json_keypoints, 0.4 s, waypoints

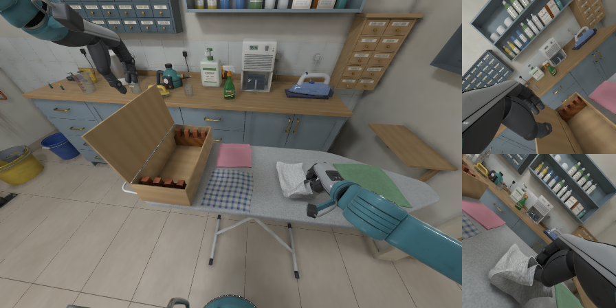R 467 -219 985, 37 0 -93, 93 -1 37, 0, tips 15 40 124, 21 55 125, 4 55 125. L 501 295 1268, 21 0 -98, -98 0 -21, 30, tips 15 -24 124, 21 -69 126, 4 -69 126. Base. Head 6 43. Camera 142 8 1394, 73 7 -68, 10 -99 0
{"right": {"points": [422.0, -218.0, 1096.2, 457.4, -218.5, 981.2, 476.0, -218.8, 988.6], "thumb": [15.4, 40.0, 123.5], "index": [21.1, 54.6, 124.9], "middle": [3.6, 54.9, 124.6]}, "left": {"points": [475.6, 296.0, 1385.6, 476.0, 295.5, 1263.0, 525.1, 295.5, 1273.4], "thumb": [14.8, -24.2, 124.5], "index": [21.3, -69.4, 125.8], "middle": [3.7, -69.5, 125.8]}, "base": [0.0, 0.0, 0.000], "head": [0.101, 0.752]}

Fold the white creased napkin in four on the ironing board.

{"right": {"points": [481.3, -217.5, 1110.0, 489.9, -217.7, 989.9, 509.7, -217.9, 993.0], "thumb": [17.3, 56.9, 116.4], "index": [20.6, 42.7, 119.9], "middle": [4.2, 50.7, 123.0]}, "left": {"points": [475.7, 296.1, 1385.5, 475.9, 295.5, 1262.9, 525.2, 295.6, 1273.4], "thumb": [14.9, -24.4, 124.5], "index": [21.2, -68.8, 125.7], "middle": [3.8, -69.5, 125.7]}, "base": [0.1, 0.0, 0.000]}
